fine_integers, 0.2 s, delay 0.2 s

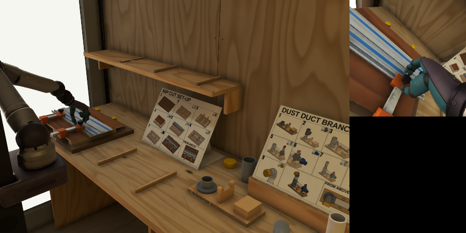R 435 384 103, -1 0 -100, 100 7 -1, 38, tips 15 20 124, 24 73 125, 6 73 125, -10 40 66, -21 39 60. Base. Camera -333 -1229 811, 62 69 -37, 74 -67 -1
43519,38442,10280,-21421,-22884,155,3780,1451,2014,12388,2367,7294,12488,625,7295,12531,-992,3998,6571,-2104,3934,5968,0,0,0

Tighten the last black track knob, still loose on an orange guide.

43638,38234,10158,-21481,-22946,33,2624,1451,2814,12488,2367,6494,12588,625,6395,12531,-994,3998,6571,-2069,3933,5975,3,1,0
